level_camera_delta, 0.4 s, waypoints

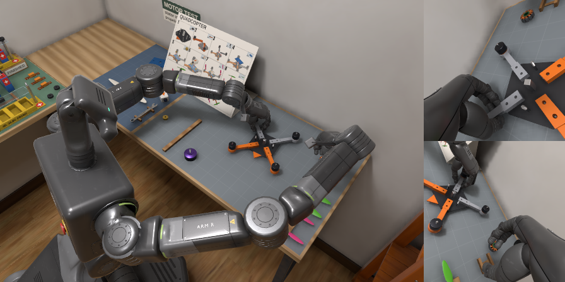R 343 794 613, 0 100 0, 5 0 100, 32, tips 15 23 124, 24 70 125, 7 70 125, -10 40 66, -21 39 60. L 180 914 853, 1 100 5, -98 2 -17, 12, tips 15 -33 124, 23 -61 125, 6 -60 125, -10 -43 56, -22 -41 51. Base. Camera 935, 0 76 65, 100 0 0

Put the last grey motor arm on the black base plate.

R500500500501500499499t500500500m500500500r500500499l500500500 L500501499500500500519t500509500i500491500m500490500r500502504l500501503 B500500500
